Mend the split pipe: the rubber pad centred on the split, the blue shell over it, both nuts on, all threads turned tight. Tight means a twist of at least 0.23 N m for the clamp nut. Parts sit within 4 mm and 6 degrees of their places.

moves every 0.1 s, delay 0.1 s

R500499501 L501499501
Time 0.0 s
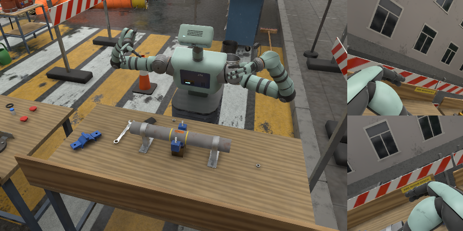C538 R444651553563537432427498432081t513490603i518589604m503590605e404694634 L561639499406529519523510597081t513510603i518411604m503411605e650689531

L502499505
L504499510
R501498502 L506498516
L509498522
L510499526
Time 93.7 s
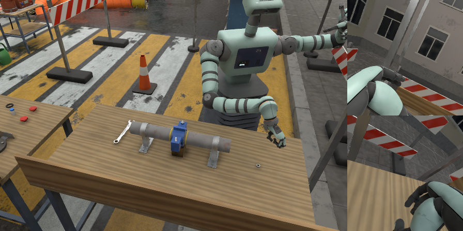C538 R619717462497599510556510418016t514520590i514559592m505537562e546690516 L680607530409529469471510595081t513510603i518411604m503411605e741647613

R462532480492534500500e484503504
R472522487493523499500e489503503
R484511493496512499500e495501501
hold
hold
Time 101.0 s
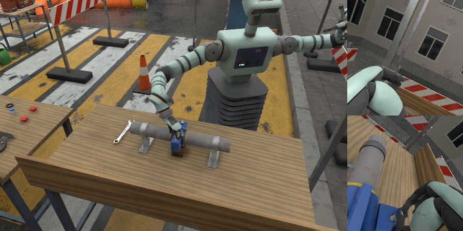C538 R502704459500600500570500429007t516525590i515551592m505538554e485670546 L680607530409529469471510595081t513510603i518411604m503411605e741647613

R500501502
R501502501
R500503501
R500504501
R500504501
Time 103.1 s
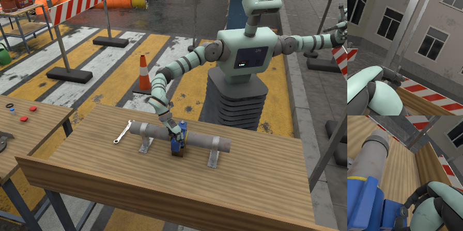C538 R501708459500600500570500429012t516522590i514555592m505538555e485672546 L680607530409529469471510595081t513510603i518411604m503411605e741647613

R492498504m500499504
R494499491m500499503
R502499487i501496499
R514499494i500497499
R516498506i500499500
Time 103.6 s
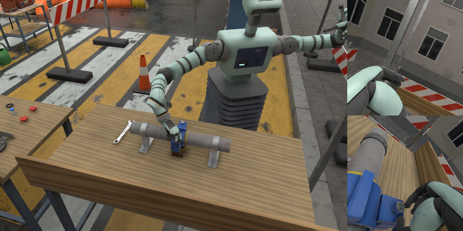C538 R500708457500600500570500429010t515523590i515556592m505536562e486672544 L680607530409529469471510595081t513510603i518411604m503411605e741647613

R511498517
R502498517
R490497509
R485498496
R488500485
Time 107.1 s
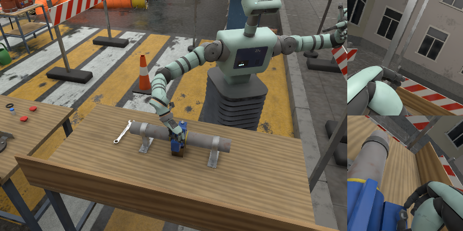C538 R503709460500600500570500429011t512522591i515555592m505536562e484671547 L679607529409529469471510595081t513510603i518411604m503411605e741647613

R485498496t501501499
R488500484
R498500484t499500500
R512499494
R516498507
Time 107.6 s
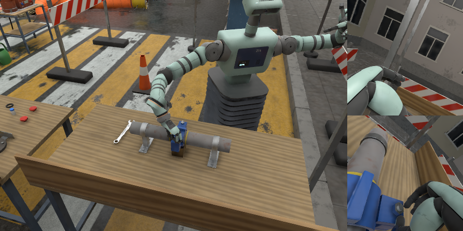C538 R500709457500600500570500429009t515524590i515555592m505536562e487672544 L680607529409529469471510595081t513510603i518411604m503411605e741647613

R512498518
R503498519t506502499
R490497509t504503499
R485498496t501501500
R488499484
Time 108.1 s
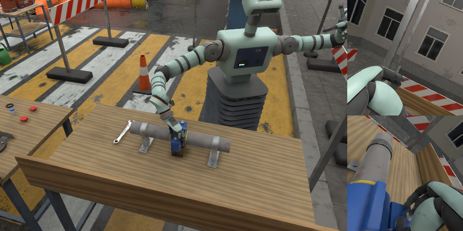C538 R502708462500600500570500429011t515523590i515556592m505536562e483671549 L680607530409528469471510595081t513510603i518411604m503411605e741647613

R498500484
R512500494
R516498507
R512497518
R503498518
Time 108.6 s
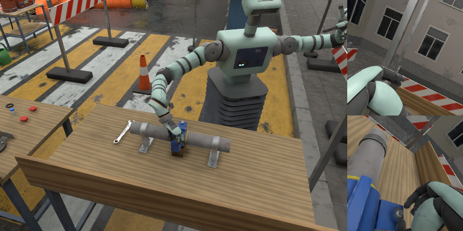C538 R502709457500600500570500429011t511522591i515555592m505536562e486671545 L680607529409529469471510595081t513510603i518411604m503411605e741647613

R490498509t504502499
R485498496t501501499
R488499485
R498500484t499500500
R512500494
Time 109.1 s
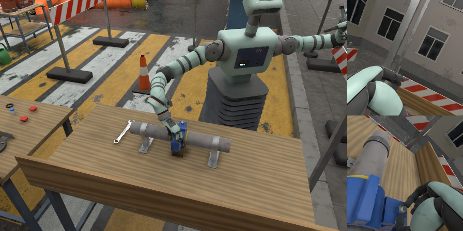C538 R500708459500600500570500429010t515524590i515556592m505536562e486671546 L681607530409528469470510595081t513510603i518411604m503411605e741647613

R516498507
R512497518
R503497518t506502499
R490498509t504503499
R484499496t501501500
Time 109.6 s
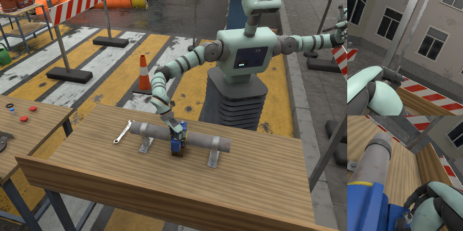C538 R503708462500600500570500429011t514523591i515555592m505536562e483671549 L680607530409529469471510595081t513510603i518411604m503411605e741647613

R488500484
R498500484
R512499494
R516498507
R512497518
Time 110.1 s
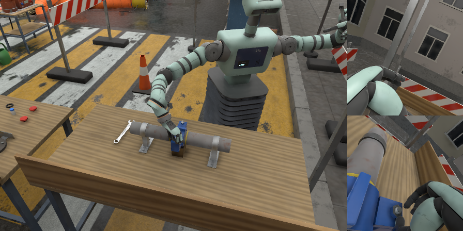C538 R501709457500600501570500429011t513522591i515555592m505536562e486671544 L680607529409529469471510595081t513510603i518411604m503411605e741647613

R503498518t505502499
R490498509
R485499496
R488500484
R492500484
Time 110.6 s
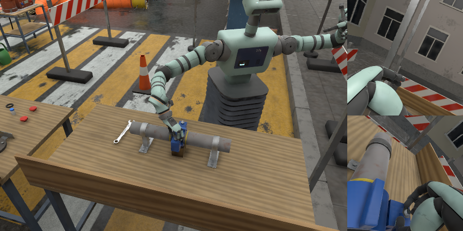C538 R501708461500600500570500429011t515524591i515558593m505536562e484671548 L681607530409528469470510595081t513510603i518411604m503411605e741647613

R497499493
hold
R501497502
hold
R506498501
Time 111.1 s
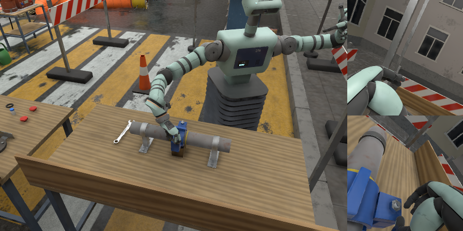C538 R498708457500600500570500429010t515524590i515555592m505536562e487671544 L680607530409529469471510595081t513510603i518411604m503411605e741647613

R516499502
R517500508499500500500
R512499517
R503499517t505503499
R490498509
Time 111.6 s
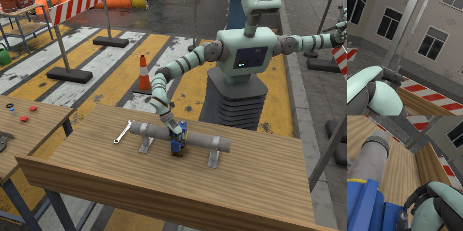C538 R503709460500600499570500429012t513522591i515555592m505536562e484671548 L679607529409529469471510595081t513510603i518411604m503411605e741647613

R485498496t500501500
R488499485
R498500485
R513500494
R516498506
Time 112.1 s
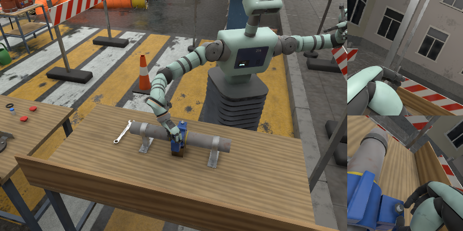C538 R500709457500600500570500429009t515524591i515555592m505536562e486672544 L680607529409529469471510595081t513510603i518411604m503411605e741647613

R512497517
R504497518t506502499
R491497509
R484499496t501501499
R488500484
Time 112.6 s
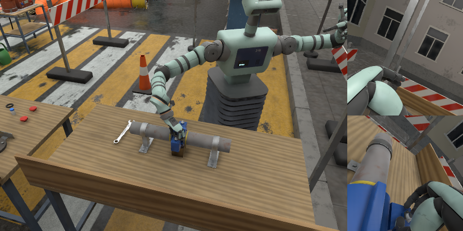C538 R502708462500600499570500429010t515523591i515556592m505536562e483671549 L681607530409528469471510595081t513510603i518411604m503411605e741647613

R498500484t499500500
R512499494
R516498507
R512497518
R504498519t506502499
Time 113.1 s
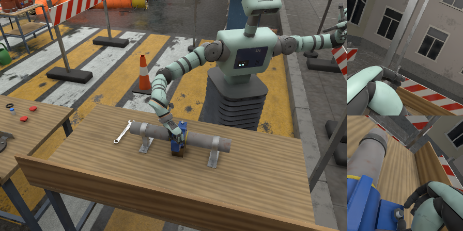C538 R502709458500600500570500429012t509522591i515555592m505536562e485671545 L679607529409529469471510595081t513510603i518411604m503411605e741647613

R490498509t505502499
R484499496t502501500
R488499484t499500500
R498500484t499500500
R513500494
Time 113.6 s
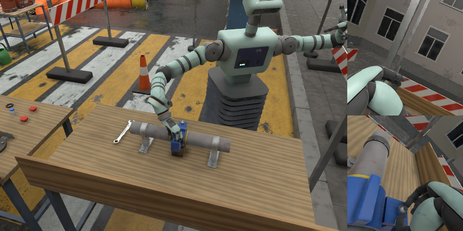C538 R500708459500600500570500429010t515524591i515556592m505536562e485671546 L681607530409528469470510595081t513510603i518411604m503411605e741647613

R517498507
R512497518
R503497518t506503499
R490497509t504503499
R485499496t501501500
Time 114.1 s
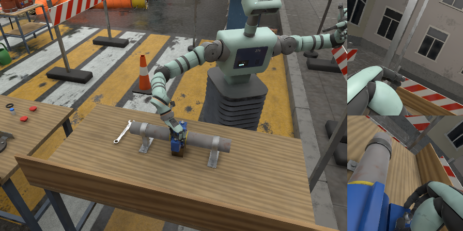C538 R503709461500600499570500429011t513522591i515555592m505536562e483671549 L679607530409529469471510595081t513510603i518411604m503411605e741648613

R489500484
R498500484
R512499494
R516497507
R512497518
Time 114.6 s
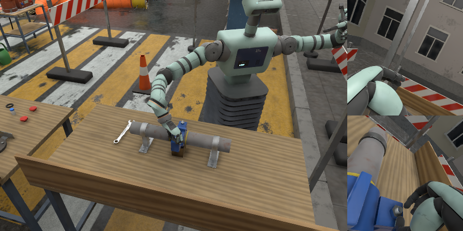C538 R501709457500600500570500429011t513522591i515555592m505536562e486671544 L680607529409529469471510595081t513510603i518411604m503411605e741647613

R506498515t503500498i499503500
R497498501
R493498494
R495499496t500499500
hold
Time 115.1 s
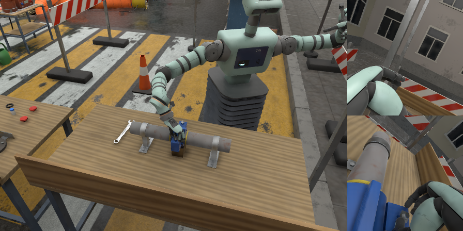C538 R502708460500600499570500429013t514522590i514558592m505536562e485671547 L681607530409528469471510595081t513510603i518411604m503411605e741647613

hold
hold
hold
R500500501499493499500
R500501500498487497500
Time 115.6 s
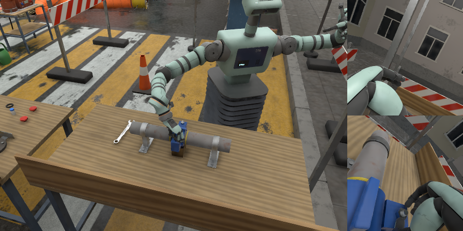C538 R502708460500600499570500429014t514521590i514558592m505536562e485671547 L680607530409529469471510595081t513510603i518411604m503411605e741647613

R500500500499485498500
R500499501500485499500
R501498501500485500500
R501498501500485500500
R501498501500485500500
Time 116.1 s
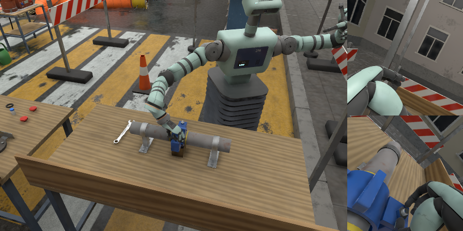C538 R502709459503600499587496450014t514521590i514558592m505536562e489673541 L680607529409529469471510595081t513510603i518411604m503411605e741647613

R500498501500486501500
R500498501500491501500
hold
hold
R500498502t500502501i500497500
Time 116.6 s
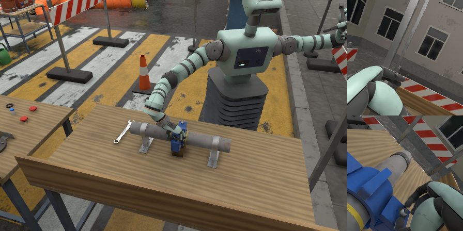C538 R502709459503600499595497468014t514521590i514558592m505536562e493671535 L680607529409529469471510595081t513510603i518411604m503411605e741647613

Rt500504501i500495500
Rt500504500
Rt500503500i501495500
Rt500502500i501495500
Rt500497500i501495500
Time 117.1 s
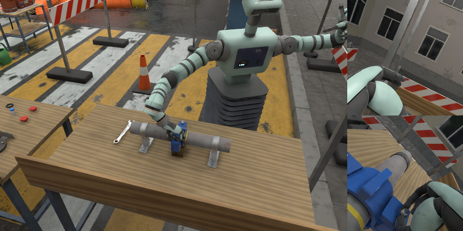C538 R502709459503600499595497468008t514525591i515553592m505536562e493671535 L680607530409529469471510595081t513510603i518411604m503411605e741647613

Rt500498499i500499499
Rt501508496i502491495m500500499
Rt502518491i503484488m500500497
Rt503523487i505480484
R500499502499501500500m500500497
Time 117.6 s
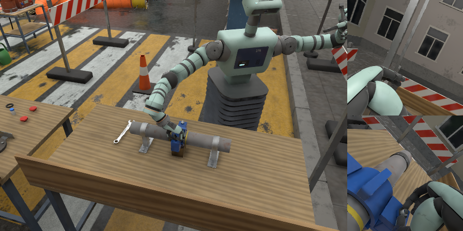C538 R502709459503600499595497468006t515525590i516550591m505536561e493671535 L680607529409529469471510595081t513510603i518411604m503411605e741647613

R500499502499507500500t503523486i504478483m500500497
R500499501500514499500
R499499501500517499500m500500497
R499499501500518500500
R499499501500518500500
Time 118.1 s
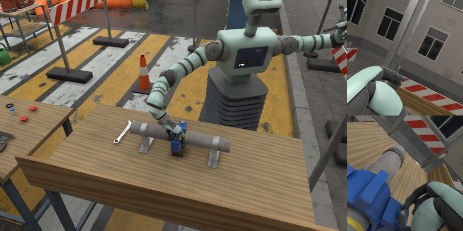C538 R502709460503600499589497455005t513526590i516551592m505537557e489672540 L680607530409529469471510595081t513510603i518411604m503411605e741647613

R499499501500518500500m500500498
R499499501500518500500
R499499501499518499500
R499499501499518499500
R499499500500518500500t507523485m500501499
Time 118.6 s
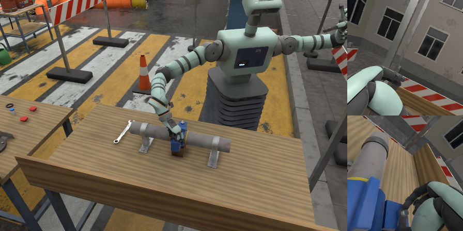C538 R502709460502600497567497426005t511526591i516551592m505537554e484672549 L680607530409529469471510595081t513510603i518411604m503411605e741647613

R499499500500518500500
R498500500500519500500
R498500500500519500500
R498500500500516499500
R498500500500503499500t511523484
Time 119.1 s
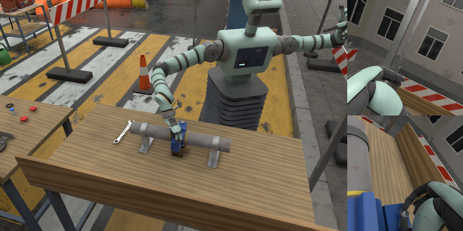C538 R502709460501600497542497409006t509526591i516551593m505538553e480667554 L681607530409528469471510595081t513510603i518411604m503411605e741647613

R497500500500491500500
R498500500500491500500
hold
hold
hold
